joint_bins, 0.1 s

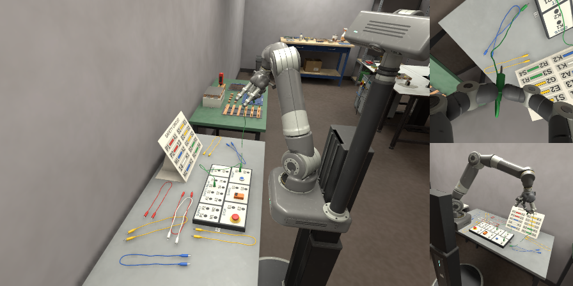R joints 43 22 -44 88 -127 -80 57, 254 -570 1291, 24 -16 -96, 60 80 2, 4, tips 0 -16 158, 30 126 155, 0 11 161, -30 126 155. Torso joints 875. Base. Camera 303 886 1844, 10 -85 -51, -99 -13 2

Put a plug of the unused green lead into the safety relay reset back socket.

134 124 131 123 139 123 119 0 128 128 128 128 128 128 128 128 128 128 128 128 128 128 128 128
